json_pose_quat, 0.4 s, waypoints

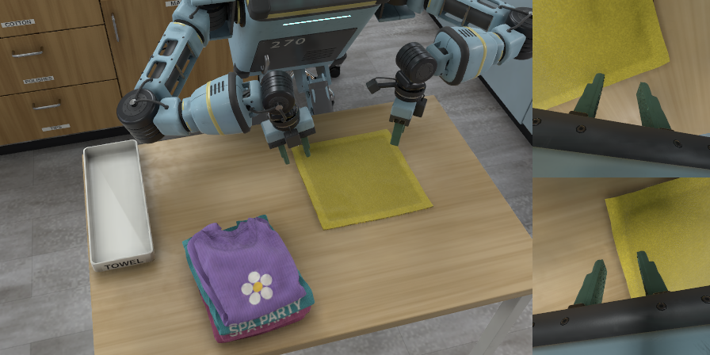R 419 -110 833, 0 25 -97, -1 97 25, 41. L 410 153 834, 5 -4 -100, -80 59 -6, 44. Base. Camera 1327 -414 1828, -64 16 -75, 24 97 1
{"right": {"position": [0.419, -0.110, 0.833], "rotation": [0.000, -0.005, 0.992, 0.124], "gripper": 0.041}, "left": {"position": [0.410, 0.153, 0.834], "rotation": [0.014, -0.450, 0.892, -0.029], "gripper": 0.044}, "base": [0.000, 0.000, 0.000]}

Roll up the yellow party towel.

{"right": {"position": [0.471, -0.106, 0.829], "rotation": [0.000, -0.005, 0.996, 0.094], "gripper": 0.044}, "left": {"position": [0.462, 0.153, 0.831], "rotation": [0.009, -0.316, 0.948, -0.029], "gripper": 0.048}}
